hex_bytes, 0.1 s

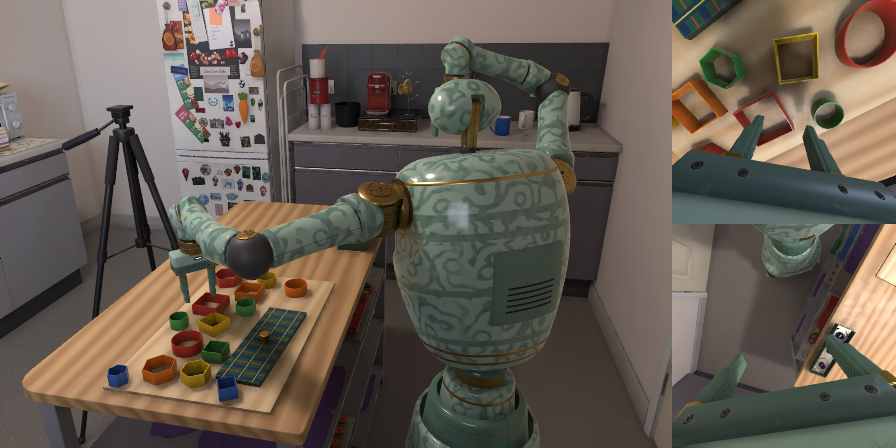R 332 302 1511, 0 100 -1, -93 0 -37, 110. L -347 628 1156, 1 100 1, -85 1 -53, 55. Base. Camera 695, -1 36 93, 100 2 0

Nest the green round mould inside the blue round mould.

80080080080080080000083D8D9814800800800804800800800
